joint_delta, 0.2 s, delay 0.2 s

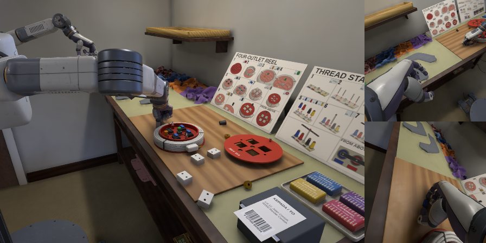R joints 97 44 -116 98 96 -29 -5, 576 -123 804, 2 3 -100, 57 82 4, 17, tips 17 24 106, 17 70 107, 7 43 74, -10 40 66, -22 39 59. L joints 69 96 -49 116 114 -68 16, 422 360 1030, -10 -36 -93, -97 23 2, 27, tips 15 -14 124, 21 -77 125, 6 -34 76, -9 -32 67, -20 -34 61. Torso joints 588. Base. Camera 162 -966 1225, 49 78 -39, 85 -53 0

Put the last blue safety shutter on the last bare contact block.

R501501501501501498499493t500505500i500493500m500500500r500500500l500500500 L500500500500500500500499t500500500i500500500m500500500r500500501l501500501 B500500500
